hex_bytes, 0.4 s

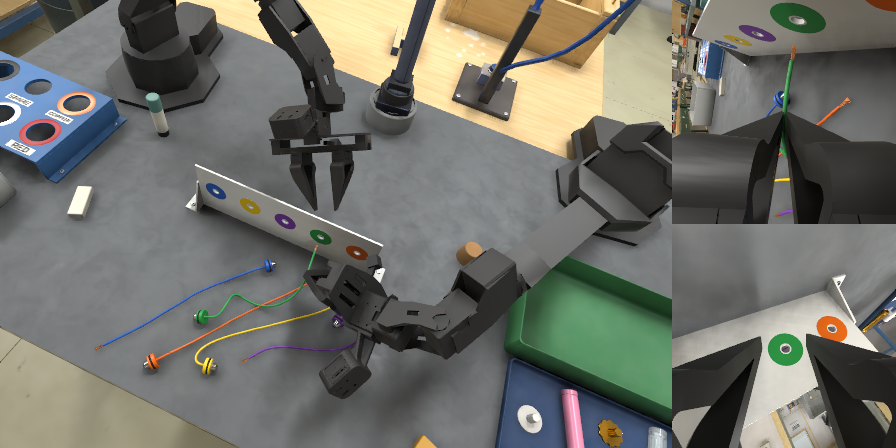R 52 491 352, 15 68 -72, 88 -42 -21, 32. L 35 510 232, -68 53 51, 59 81 -5, 0. Camera 565, 12 84 54, 99 -14 0

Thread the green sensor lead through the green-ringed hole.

7FF7FB80480080080085581B8097FA800800800FFF
